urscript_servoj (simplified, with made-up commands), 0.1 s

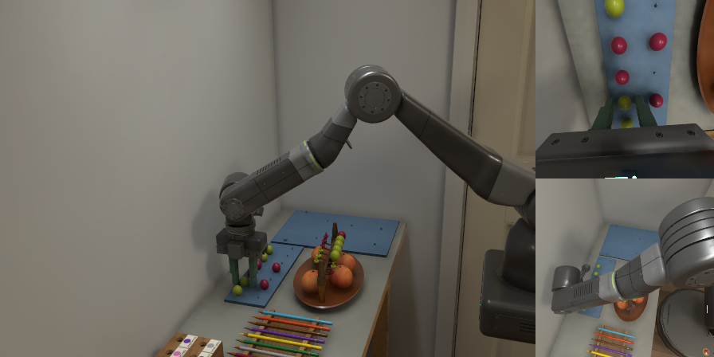R joints -18 63 57 0 60 107, 696 142 26, 0 0 -100, -100 -2 0, 34. Torso joints 457. Camera 183 1209 703, 36 -87 -34, -93 -37 -5
servoj([-0.3207, 1.1028, 0.9967, -0.0018, 1.0419, 1.8758])
rq_move(175)
set_torso([0.457])

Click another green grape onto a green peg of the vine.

servoj([-0.3183, 1.1023, 1.0000, 0.0039, 1.0335, 1.8704])
rq_move(254)
